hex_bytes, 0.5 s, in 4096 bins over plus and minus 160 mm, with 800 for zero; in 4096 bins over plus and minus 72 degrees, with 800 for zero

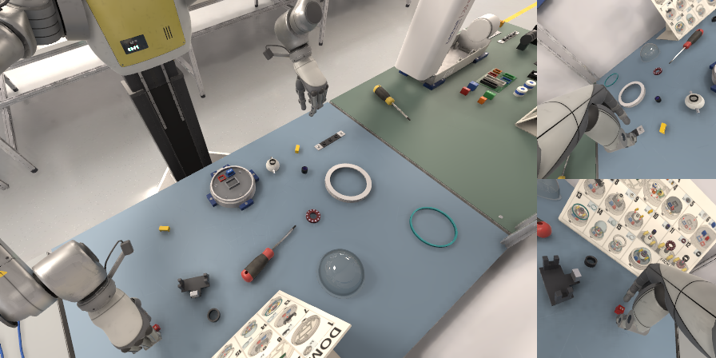R -290 673 87, 0 100 0, 67 0 -75, 15, tips 15 29 134, 17 72 135, 7 47 81, -11 43 72. L 98 562 672, 0 100 0, -59 0 81, 9, tips 16 -32 135, 16 -69 136, 7 -47 80, -11 -44 71. Base. Camera 705, -3 81 59, 100 4 0

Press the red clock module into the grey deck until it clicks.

7FB802868800800800DA88008008008008008008008008008008008008078057FB800800800E86800800800800800800800800800800800800800800800
